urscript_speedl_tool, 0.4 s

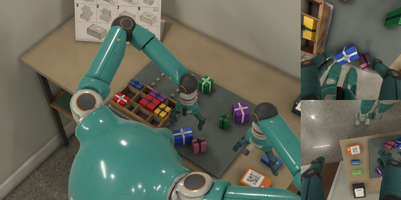R 259 1341 844, -1 100 0, -72 0 70, 126, tips 0 -75 146, 12 74 147, -12 74 147. L 49 1517 1123, -2 100 -2, 94 1 -34, 85, tips 0 52 145, 12 -50 147, -12 -50 147. Base. Camera 1620, -5 77 64, 100 6 0

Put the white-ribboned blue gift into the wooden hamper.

speedl(in_tool([0.000, 0.000, 0.000, 0.00, 0.00, 0.00]), a=5) # right
rq_move(0) # right
set_thumb([0.000, 0.000, 0.000]) # right
set_index([0.000, 0.000, 0.000]) # right
set_middle([0.000, 0.000, 0.000]) # right
speedl(in_tool([-0.034, -0.033, 0.019, -0.04, 0.06, -1.15]), a=5) # left
rq_move(83) # left
set_thumb([0.000, 0.000, 0.000]) # left
set_index([0.000, 0.000, 0.000]) # left
set_middle([0.000, 0.000, 0.000]) # left
set_base([0.000, 0.000, 0.000])
